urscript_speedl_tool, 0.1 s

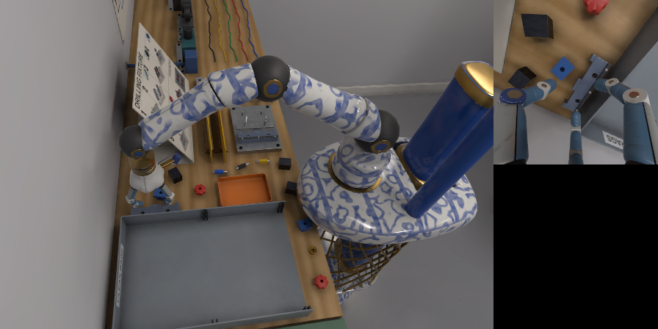R -206 842 517, 0 100 6, 13 6 -99, 67, tips 0 -42 147, 36 20 146, -36 21 146. Base. Camera 910, 6 79 61, 100 -7 0

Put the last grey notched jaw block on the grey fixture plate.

speedl(in_tool([-0.007, 0.003, 0.016, 0.01, 0.00, -0.07]), a=5)
rq_move(135)
set_thumb([0.000, 0.000, 0.000])
set_index([0.000, 0.000, 0.000])
set_middle([0.000, 0.000, 0.000])
set_base([0.000, 0.000, 0.00])
